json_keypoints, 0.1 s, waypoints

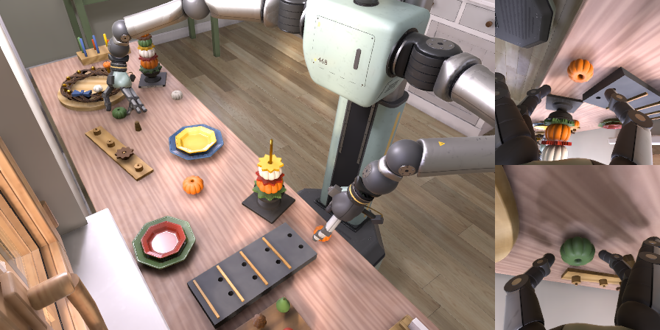R 573 -672 33, 35 23 -91, -54 84 1, 70, tips 0 -46 145, 23 99 132, 0 41 147, -23 101 131. L 423 234 62, 16 -39 -91, 93 38 0, 86, tips 0 53 145, 23 -103 129, 0 -50 147, -23 -102 129. Base. Camera 977 560 839, -48 -55 -68, -75 66 -1
{"right": {"points": [530.0, -700.1, 142.1, 596.7, -710.2, 33.2, 548.5, -634.5, 33.7], "thumb": [0.0, -46.0, 145.1], "index": [23.0, 98.9, 132.5], "middle": [0.0, 41.4, 146.9], "ring": [-23.0, 101.0, 130.5]}, "left": {"points": [404.6, 281.6, 171.2, 472.3, 254.4, 62.3, 374.4, 214.4, 62.7], "thumb": [0.0, 53.4, 145.4], "index": [23.0, -102.6, 129.1], "middle": [0.0, -50.0, 146.9], "ring": [-23.0, -102.4, 129.0]}, "base": [0.0, 0.0, 0.000]}

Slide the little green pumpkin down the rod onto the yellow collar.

{"right": {"points": [529.9, -700.3, 133.9, 596.5, -710.2, 25.0, 548.7, -635.0, 25.4], "thumb": [0.0, -44.6, 145.0], "index": [23.0, 101.4, 130.9], "middle": [0.0, 41.9, 146.9], "ring": [-23.0, 102.7, 128.6]}, "left": {"points": [404.6, 282.2, 171.1, 472.2, 254.6, 62.1, 374.0, 214.3, 63.1], "thumb": [0.0, 53.0, 145.4], "index": [23.0, -103.2, 128.5], "middle": [0.0, -50.4, 146.8], "ring": [-23.0, -102.5, 128.9]}, "base": [-0.1, -0.5, 0.000]}
